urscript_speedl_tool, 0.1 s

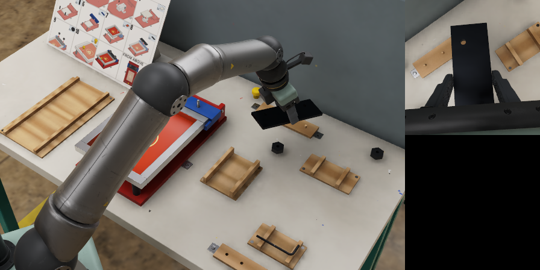R 217 989 1066, 33 93 16, 43 0 -90, 61. Base. Camera 1121, 0 71 70, 100 0 0

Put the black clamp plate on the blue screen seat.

speedl(in_tool([-0.185, -0.161, -0.099, -0.38, 0.13, 0.97]), a=5)
rq_move(136)
set_base([0.000, 0.000, 0.00])
